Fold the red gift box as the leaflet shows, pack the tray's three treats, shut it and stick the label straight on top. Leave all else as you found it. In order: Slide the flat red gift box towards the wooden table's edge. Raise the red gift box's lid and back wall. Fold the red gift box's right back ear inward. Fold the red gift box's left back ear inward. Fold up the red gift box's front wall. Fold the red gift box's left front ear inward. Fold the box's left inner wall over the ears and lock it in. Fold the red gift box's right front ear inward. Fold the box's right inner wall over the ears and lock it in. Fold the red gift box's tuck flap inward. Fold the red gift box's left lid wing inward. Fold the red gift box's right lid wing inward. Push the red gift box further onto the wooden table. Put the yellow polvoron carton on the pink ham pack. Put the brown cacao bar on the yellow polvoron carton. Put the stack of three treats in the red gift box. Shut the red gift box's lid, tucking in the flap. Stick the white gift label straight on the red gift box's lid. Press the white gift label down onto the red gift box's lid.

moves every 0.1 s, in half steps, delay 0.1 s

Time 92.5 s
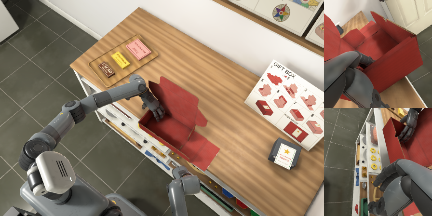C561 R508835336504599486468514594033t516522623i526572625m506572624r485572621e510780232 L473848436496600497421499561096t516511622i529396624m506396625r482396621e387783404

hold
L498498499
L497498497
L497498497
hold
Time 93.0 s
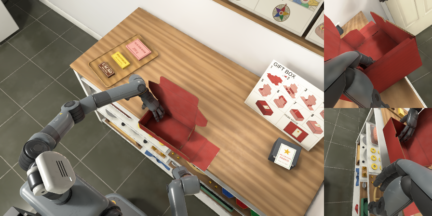C561 R508836336504599486468514594033t516522623i526572625m506572624r485572621e510780232 L472848435496600497421499561096t516511622i529396624m506396625r482396621e386783404

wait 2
Rt505501501i500504500m500501500
Rt529515498i502522499m500513503r500505501
Rt548535486i505545491m500539502r498522502
Rt546553469i506554481m500558492r496542496
Rt519560457i505544476m500558479r495555483
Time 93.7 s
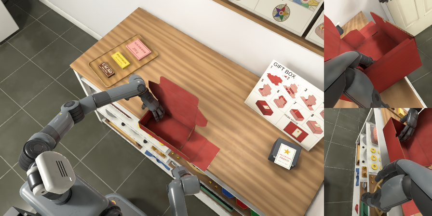C561 R508836336504599486468514594040t547536621i528596624m506589628r484580623e510780232 L472848435496600497421499561096t516511622i529396624m506396625r482396621e386783404

Rt492549464i503526480r496543480
Rt483528480m500515489r498522486
Rt490511494i501505495m500509492r499510491
Rt495504498m500507493r499507492
R507516501500498500500 L497506497498498499500
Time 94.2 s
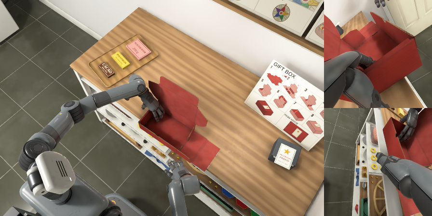C561 R508835336504599486468514594027t560602575i533642597m506648606r479639603e510780232 L472848435496600497421499561096t516511622i529396624m506396625r482396621e386783404

R518544500500492500500t499501499r500503497 L494516492498496499500
R520546498500492500500t501500500 L491522489500496500500
R510524498 L492526488502494501500
R518502507 L492524488
R543492523496500499500 L491524492
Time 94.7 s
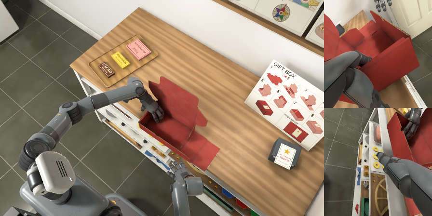C561 R511843336505599486464514592029t561602574i533643596m506653601r478644597e510782233 L471850433498600497418500558096t516511622i529396624m506396624r482396621e382785404

R561490539493498499500t498501500
R564488549491498498500 L497522497499502507500
R554484554488496495500
R545482562485494493500t501500500 L495520496m500501502
R527480570484494491500t501500500
